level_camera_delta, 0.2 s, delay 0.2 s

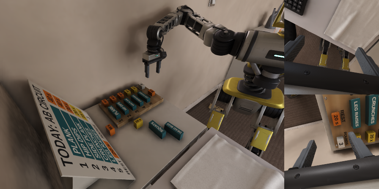R 57 371 684, 0 100 0, -76 0 -64, 70. L 437 214 109, 0 100 0, -84 0 55, 110. Base. Camera 521, 0 60 80, 100 0 0

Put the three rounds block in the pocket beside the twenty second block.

R505500497500500499500 L500500500 B500500500
